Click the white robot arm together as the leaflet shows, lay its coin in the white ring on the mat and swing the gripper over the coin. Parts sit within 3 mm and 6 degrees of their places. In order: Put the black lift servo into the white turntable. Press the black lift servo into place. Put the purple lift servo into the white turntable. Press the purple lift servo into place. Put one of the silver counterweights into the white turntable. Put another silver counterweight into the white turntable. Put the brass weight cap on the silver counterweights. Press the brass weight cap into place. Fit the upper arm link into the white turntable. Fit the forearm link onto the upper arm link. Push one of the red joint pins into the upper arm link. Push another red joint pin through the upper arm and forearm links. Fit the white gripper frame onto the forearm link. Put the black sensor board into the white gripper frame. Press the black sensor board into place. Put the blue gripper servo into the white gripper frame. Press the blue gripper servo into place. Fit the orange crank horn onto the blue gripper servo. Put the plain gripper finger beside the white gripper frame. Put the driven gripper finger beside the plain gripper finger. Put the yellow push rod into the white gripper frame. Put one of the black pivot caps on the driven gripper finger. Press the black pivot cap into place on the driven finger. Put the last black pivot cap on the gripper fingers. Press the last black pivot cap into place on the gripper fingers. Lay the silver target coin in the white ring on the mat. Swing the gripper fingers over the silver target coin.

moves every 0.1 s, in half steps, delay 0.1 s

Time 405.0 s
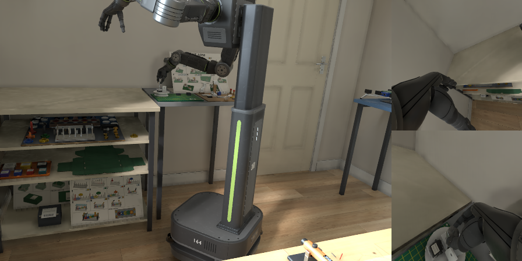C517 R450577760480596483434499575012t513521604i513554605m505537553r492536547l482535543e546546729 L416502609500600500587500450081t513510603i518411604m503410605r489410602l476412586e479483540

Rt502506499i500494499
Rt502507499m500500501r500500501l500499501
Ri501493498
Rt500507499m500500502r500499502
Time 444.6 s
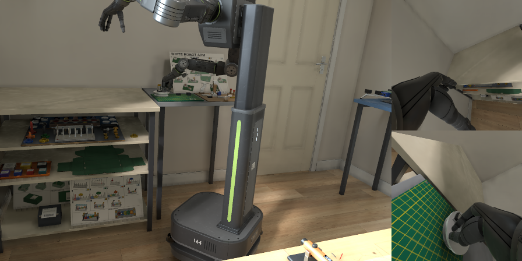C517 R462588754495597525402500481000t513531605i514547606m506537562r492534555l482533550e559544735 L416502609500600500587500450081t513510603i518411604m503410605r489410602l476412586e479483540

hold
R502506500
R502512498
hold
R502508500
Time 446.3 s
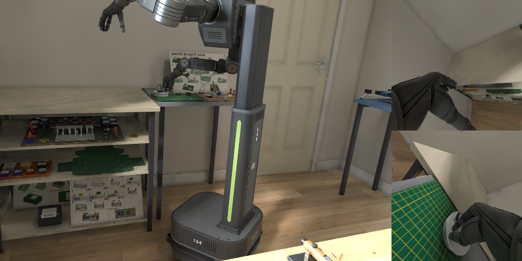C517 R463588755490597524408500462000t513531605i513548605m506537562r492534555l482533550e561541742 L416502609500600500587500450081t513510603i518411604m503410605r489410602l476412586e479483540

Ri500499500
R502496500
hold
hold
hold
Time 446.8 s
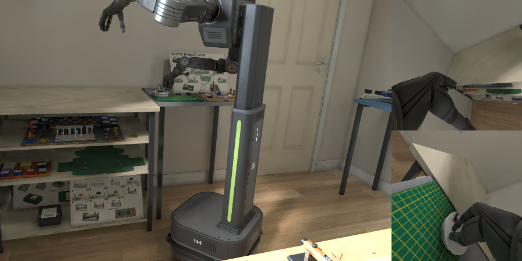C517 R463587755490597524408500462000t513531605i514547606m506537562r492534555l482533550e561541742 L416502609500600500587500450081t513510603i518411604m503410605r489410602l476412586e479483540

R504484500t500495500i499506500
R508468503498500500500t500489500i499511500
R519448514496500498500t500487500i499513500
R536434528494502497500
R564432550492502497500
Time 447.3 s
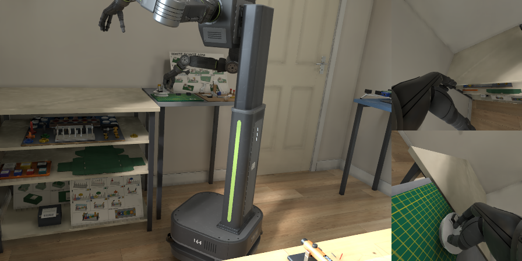C517 R464584756491597524408500462011t513523605i513556605m506537562r492534555l482533550e562540743 L416502609500600500587500450081t513510603i518411604m503410605r489410602l476412586e479483540

R593436573488502497500
R622452594484502494500e594444549
R638466608482502494500e600438544
R648480615480504494500e599436536
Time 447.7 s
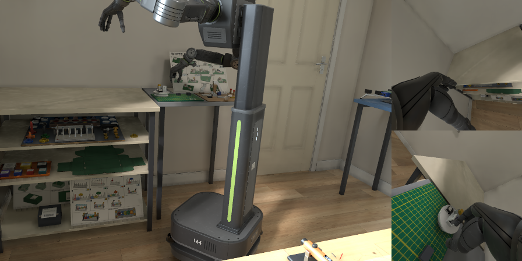C517 R476574765493598519407500463018t512518605i512561606m506537562r492534555l482533550e572533750 L416502609500600500587500450081t513510603i518411604m503410605r489410602l476412586e479483540

R650490617480504494500e590436527
R644496612480504494500e574442521
R637500605482504494500e557452515
R622502594486504495500
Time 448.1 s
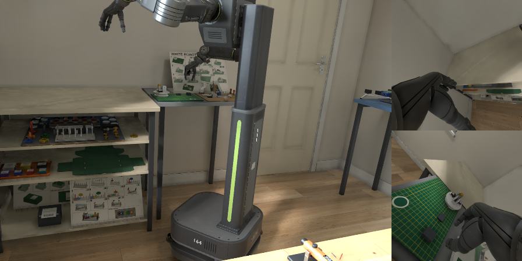C517 R498572782496600508407499464019t512518605i512561606m506537562r492534555l482533550e586524755 L416502609500600500587500450081t513510603i518411604m503410605r489410602l476412586e479483540

R607504583488502495500
R590508569492502497500
R573512555494502497500
R551516537
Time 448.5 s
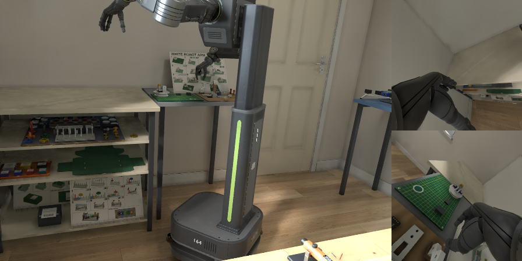C517 R516572795498600501406498466019t512518605i512561606m506537562r492534555l482533550e592519756 L416502609500600500587500450081t513510603i518411604m503410605r489410602l476412586e479483540

R532518521498500498500
R517514510
hold
hold
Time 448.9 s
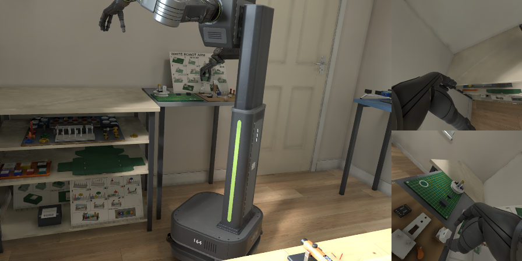C517 R522575800498600499406498466019t512518605i512561606m506537562r492534555l482533550e592519757 L416502609500600500587500450081t513510603i518411604m503410605r489410602l476412586e479483540

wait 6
R500500498
hold
hold
hold
R500510498
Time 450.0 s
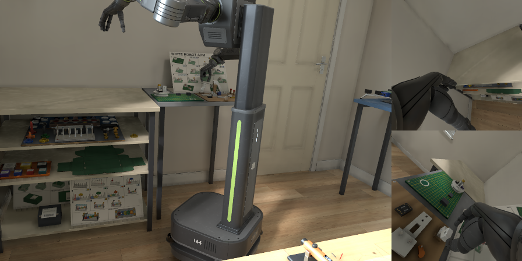C517 R522576800499600500406499466019t512518605i512561606m506537562r492534555l482533550e592519757 L416502609500600500587500450081t513510603i518411604m503410605r489410602l476412586e479483540

R500522498500502500500
R500532496
R500532496
R502522498
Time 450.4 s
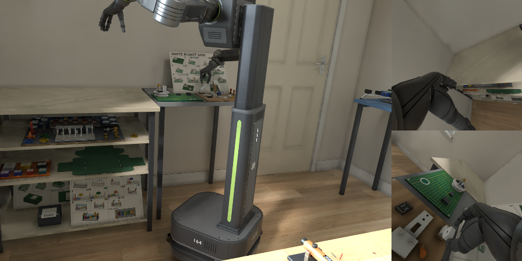C517 R522579800499600499406499467019t512518605i512561606m506537562r492534555l482533550e591520756 L416502609500600500587500450081t513510603i518411604m503410605r489410602l476412586e479483540

R502512498500500502500
R502504498
hold
hold
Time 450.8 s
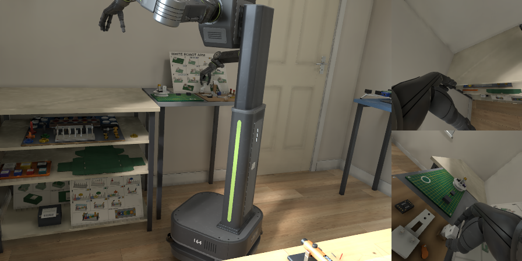C517 R522581800498600499406498467019t512518605i512561606m506537562r492534555l482533550e590521756 L416502609500600500587500450081t513510603i518411604m503410605r489410602l476412586e479483540

Rt500504500i500496500
Rt500506500i500494500
Ri500494500
Rt500505500i500494500
Rt500504500i501494500
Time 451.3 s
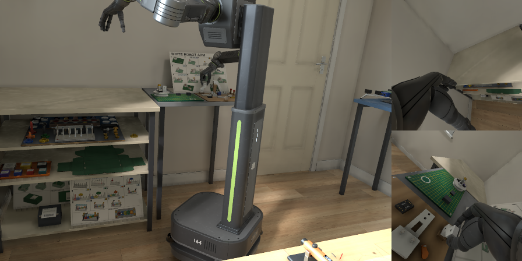C517 R522581800498600499406498467012t513522605i512556606m506537562r492534555l482533550e590521755 L416502609500600500587500450081t513510603i518411604m503410605r489410602l476412586e479483540

Rt500504499i501495499
Rt501511497i502489496m500500498r500500498l500500498
Rt502517494i503483493m500500497
Rt502518494r500500497
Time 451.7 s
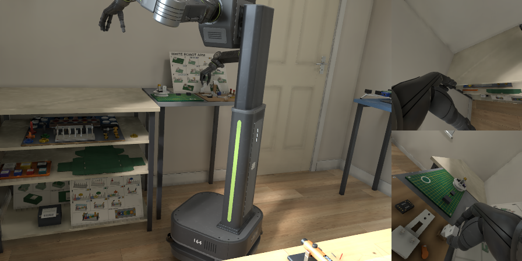C517 R522581799498600499406498467010t513523605i513553606m506537562r492534555l482533550e590521755 L416502609500600500587500450081t513510603i518411604m503410605r489410602l476412586e479483540

Rt502519494i503482494m500500497l501500498
Rr500500498
Rm500500497r500500498l501500498
Rr500500498l500500498
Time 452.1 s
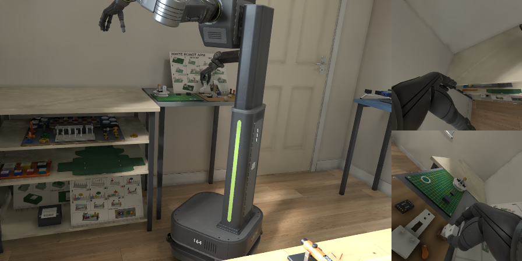C517 R522581800498600499406498467008t513524604i514553606m506537558r492533552l483533547e590521755 L416502609500600500587500450081t513510603i518411604m503410605r489410602l476412586e479483540

hold
Rm500500498r500500498l500500498
R502496498
R502486498
R502470498i501482493m500501498r500501499l500501499
R498448498
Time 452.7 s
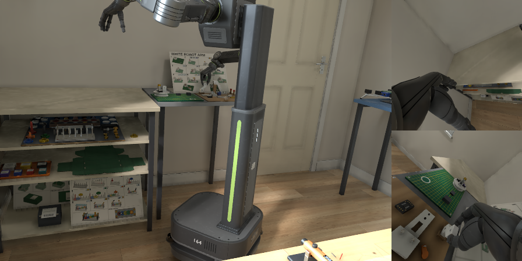C517 R522581799498600499406498467008t513524604i514553606m506537554r492533549l482533544e590521755 L416502609500600500587500450081t513510603i518411604m503410605r489410602l476412586e479483540

R491430493
R470420479
R443416462t503518494r500501499l500501499
R409428443
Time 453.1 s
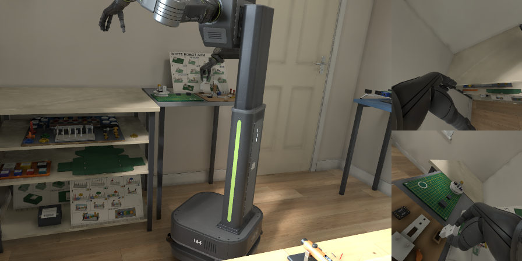C517 R521572799498600500406498467009t513524604i513553606m506538553r492534548l482534544e593518757 L416502609500600500587500450081t513510603i518411604m503410605r489410602l476412586e479483540

R384444427
R365462417
R358476410t501518494r499501499
R356488410
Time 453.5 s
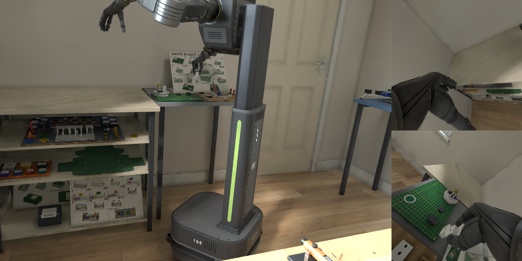C517 R505562789499600500406499467009t514524604i513553606m506538553r492535547l482535543e588517760 L416502609500600500587500450081t513510603i518411604m503410605r489410602l476412586e479483540

R358494410
R367498415500500502500
R377500422
R392502431
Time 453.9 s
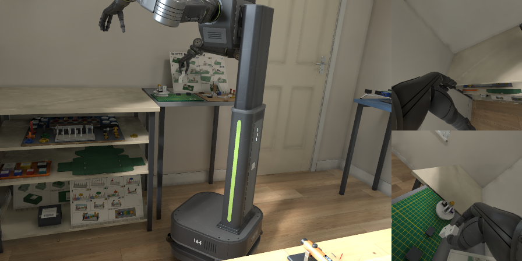C517 R483561776499600499406499467009t514524604i513553606m506538553r491536547l482535543e573523760 L416502609500600500587500450081t513510603i518411604m503410605r489410602l476412586e479483540

R405504441
R422508450
R440512460
R460514472
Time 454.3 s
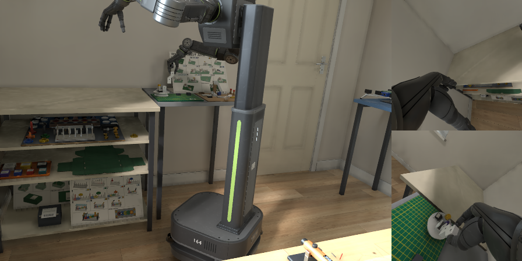C517 R467562766499600499406499467009t514524604i513553606m506538553r491536547l482535543e560528758 L416502609500600500587500450081t513510603i518411604m503410605r489410602l476412586e479483540

R477516484
R491512493
hold
Rt499518494
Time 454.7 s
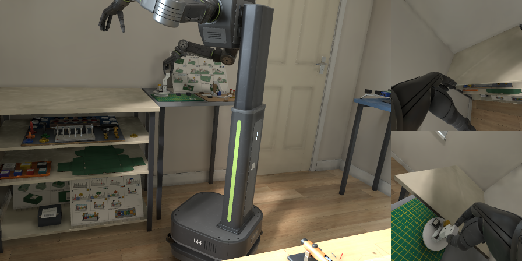C517 R461564763498600499406498467009t514524604i513553606m506538553r491536547l482535543e555530756 L416502609500600500587500450081t513510603i518411604m503410605r489410602l476412586e479483540

hold
hold
hold
hold
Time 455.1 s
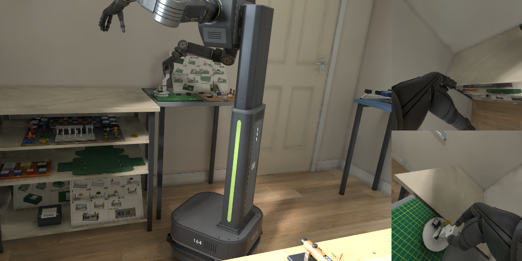C517 R461565763498600499406498467009t512524604i513553606m506538553r491536547l482535543e555530756 L416502609500600500587500450081t513510603i518411604m503410605r489410602l476412586e479483540

hold
Rt502518494
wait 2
R502500500498502500500
R504500500496506500500
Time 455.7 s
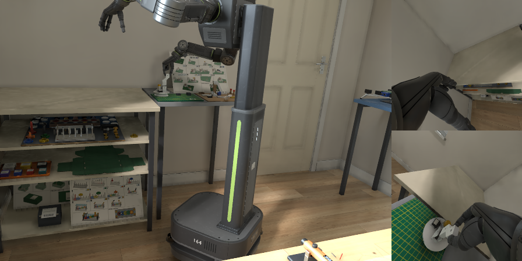C517 R461565763498600499406498467009t512524604i513553606m506538553r491536547l482535543e555530756 L416502609500600500587500450081t513510603i518411604m503410605r489410602l476412586e479483540

R504500500494506499500
hold
R502502500
R502506500t503518494
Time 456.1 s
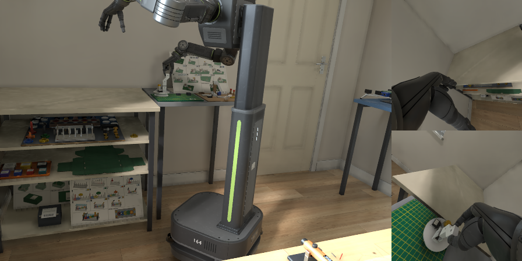C517 R461565763499600497405498469009t512524604i513553606m506538553r491536547l482535543e555530756 L416502609500600500587500450081t513510603i518411604m503410605r489410602l476412586e479483540

R502510500
R502512500
R502514500
R502514500
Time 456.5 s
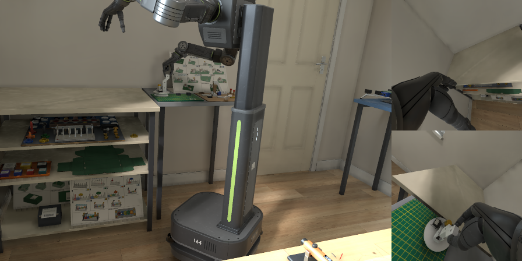C517 R461566763499600497405498470009t513524604i513553606m506538553r491536547l482535543e555530756 L416502609500600500587500450081t513510603i518411604m503410605r489410602l476412586e479483540

R502514500
R502514500
R502514500
R502514498
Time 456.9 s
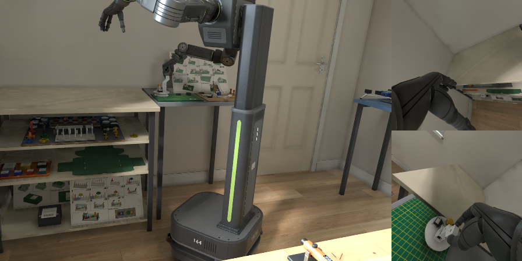C517 R461569763499600497405498470009t513524604i513553606m506538553r491536547l482535543e555531755 L416502609500600500587500450081t513510603i518411604m503410605r489410602l476412586e479483540

R502514498
R502514498
R502514500
R504514500
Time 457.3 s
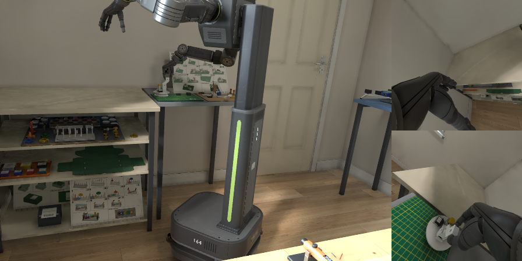C517 R461571763499600497405498469009t513524604i513553606m506538553r491536547l482535543e555531754 L416502609500600500587500450081t513510603i518411604m503410605r489410602l476412586e479483540

R504514500
R504514500
R502512500
hold
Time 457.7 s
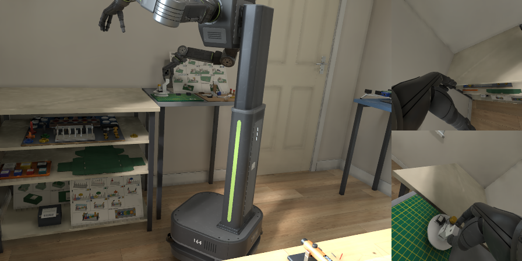C517 R461574763499600496405498470009t513524604i513553606m506538553r491536547l482535543e555532754 L416502609500600500587500450081t513510603i518411604m503410605r489410602l476412586e479483540

hold
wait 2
R502502500
R500504500
R498506498
